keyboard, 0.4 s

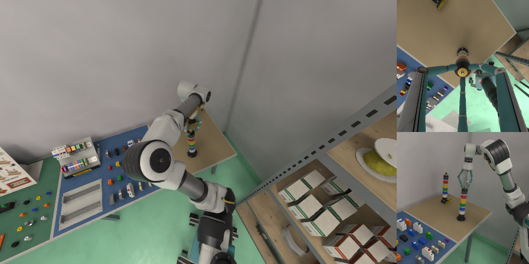R -46 649 498, 0 100 0, 62 0 -78, 33, tips 0 -23 199, 20 12 200, -20 11 200. Base. Head -74 53. Camera 948, 0 80 60, 100 0 0

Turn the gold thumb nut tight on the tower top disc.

> q44 x1
